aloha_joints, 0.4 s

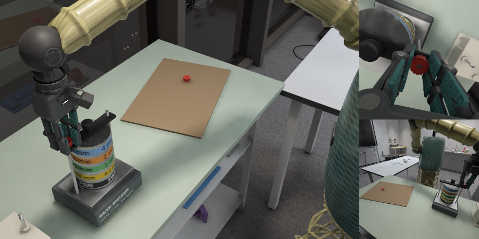R joints 121 -6 59 72 133 73 71, 756 268 249, -1 0 -100, 16 99 0, 24. Torso joints 603. Base. Camera 274 795 860, 28 -72 -64, -93 -37 1
[2.117, -0.113, 1.032, 1.249, 2.319, 1.268, 1.247, 0.22, 0.603, 0.000, 0.000, 0.000]

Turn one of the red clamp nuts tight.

[2.210, -0.179, 0.877, 1.249, 2.509, 1.190, 2.052, 0.18, 0.603, 0.000, 0.000, 0.000]
